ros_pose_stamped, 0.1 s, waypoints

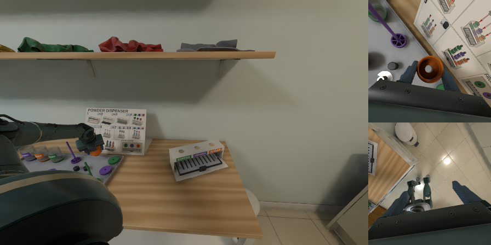R 404 -255 497, 0 0 -100, 0 -100 0, 110. L 284 803 83, 17 47 -87, 94 -34 1, 57. Base. Head 34 27. Camera 105 52 552, 74 50 -45, 56 -83 0
right_pose: {position: {x: 0.4038, y: -0.2551, z: 0.4969}, orientation: {x: -1.000, y: 0.000, z: 0.000, w: 0.000}}
right_gripper: {position: 0.1100}
left_pose: {position: {x: 0.2844, y: 0.8032, z: 0.0832}, orientation: {x: -0.789, y: -0.558, z: -0.214, w: 0.146}}
left_gripper: {position: 0.0572}
base: {forward: 0.0000, left: 0.0000, turn_left: 0.000}
head: {pan: 0.597, tilt: 0.466}

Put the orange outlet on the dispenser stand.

right_pose: {position: {x: 0.4042, y: -0.2546, z: 0.4971}, orientation: {x: -1.000, y: 0.000, z: 0.000, w: 0.000}}
left_pose: {position: {x: 0.3421, y: 0.7230, z: 0.1022}, orientation: {x: -0.788, y: -0.558, z: -0.217, w: 0.145}}
left_gripper: {position: 0.0538}
base: {forward: -0.0005, left: 0.0008, turn_left: 0.000}
head: {pan: 0.592, tilt: 0.466}
